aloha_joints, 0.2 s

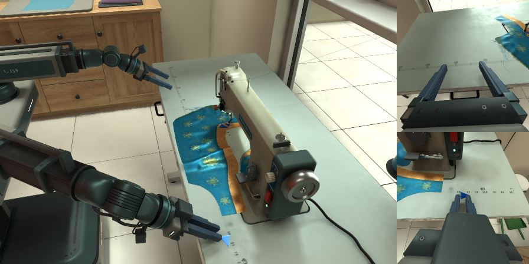R joints 38 111 54 33 -49 -45, 679 -538 790, 77 -8 -63, -10 -100 1, 14. L joints 0 25 2 1 -33 -1, 677 170 811, 84 0 -55, 0 -100 0, 80. Torso joints 452. Camera 549 -919 1407, 18 76 -62, 97 -23 0
[0.003, 0.025, 0.002, 0.011, -0.577, -0.009, 1.00, 0.664, 0.111, 0.054, 0.577, -0.856, -0.792, 0.17, 0.452]

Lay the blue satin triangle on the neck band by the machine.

[0.002, 0.025, 0.002, 0.011, -0.577, -0.009, 1.00, 0.662, 0.114, 0.057, 0.573, -0.867, -0.780, 0.17, 0.452]
